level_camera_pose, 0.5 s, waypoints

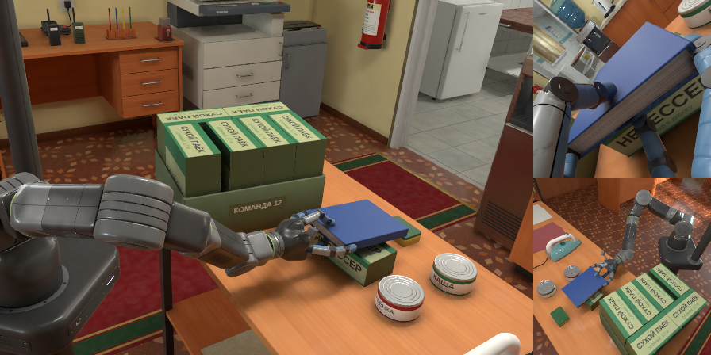R 191 682 999, 84 7 54, -7 100 -3, 17, tips 0 -18 145, 76 0 148, 0 15 145, -76 0 147. Camera 796, 3 48 88, 100 -6 0
R548670500584507554493600497017t500500500i500500500m500500500r500500500

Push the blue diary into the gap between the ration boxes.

R543623500556539573443582500002t500526483i447501497m500461469r554501497
